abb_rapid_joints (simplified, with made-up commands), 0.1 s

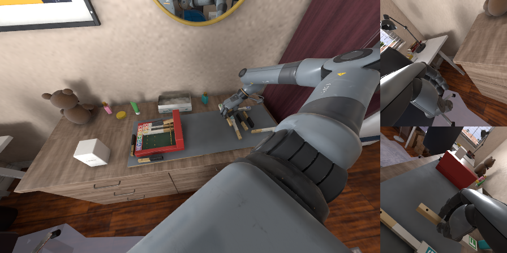R joints 10 103 -43 86 150 -58 -101, 385 -564 82, 0 0 -100, 41 91 0, 7, tips 17 36 122, 25 60 124, 6 59 124, -14 42 57. L joints -35 71 16 127 40 -58 56, 439 453 175, 1 -1 -100, -90 -43 -1, 23, tips 17 -27 124, 25 -67 125, 6 -67 125, -14 -68 121. Torso joints 700. Base. Head -38 52. Camera 109 -82 650, 49 -36 -79, -61 -79 -2
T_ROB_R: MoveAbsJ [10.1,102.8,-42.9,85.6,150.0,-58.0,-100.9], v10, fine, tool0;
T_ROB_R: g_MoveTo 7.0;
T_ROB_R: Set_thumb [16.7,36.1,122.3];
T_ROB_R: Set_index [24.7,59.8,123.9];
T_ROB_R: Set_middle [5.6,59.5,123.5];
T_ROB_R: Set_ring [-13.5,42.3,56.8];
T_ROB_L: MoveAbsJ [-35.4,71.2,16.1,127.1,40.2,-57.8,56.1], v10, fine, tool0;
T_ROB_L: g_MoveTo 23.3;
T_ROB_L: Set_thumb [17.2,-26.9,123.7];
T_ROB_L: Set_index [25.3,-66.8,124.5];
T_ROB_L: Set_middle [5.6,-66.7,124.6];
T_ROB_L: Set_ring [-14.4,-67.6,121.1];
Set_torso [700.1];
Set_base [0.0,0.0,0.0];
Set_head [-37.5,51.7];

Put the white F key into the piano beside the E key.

T_ROB_R: MoveAbsJ [12.5,106.1,-40.6,90.6,148.4,-61.9,-99.9], v300, fine, tool0;
T_ROB_R: g_MoveTo 0.0;
T_ROB_R: Set_thumb [18.9,55.0,115.2];
T_ROB_R: Set_index [23.7,49.1,120.0];
T_ROB_R: Set_middle [5.6,51.4,119.6];
T_ROB_R: Set_ring [-13.3,41.6,57.3];
T_ROB_L: MoveAbsJ [-35.3,71.3,16.1,127.1,40.3,-57.8,56.1], v10, fine, tool0;
T_ROB_L: g_MoveTo 23.5;
T_ROB_L: Set_thumb [17.2,-26.6,123.7];
T_ROB_L: Set_index [25.4,-66.5,124.9];
T_ROB_L: Set_middle [5.6,-66.8,124.7];
T_ROB_L: Set_ring [-14.9,-68.0,121.2];
Set_base [-0.1,0.2,0.0];
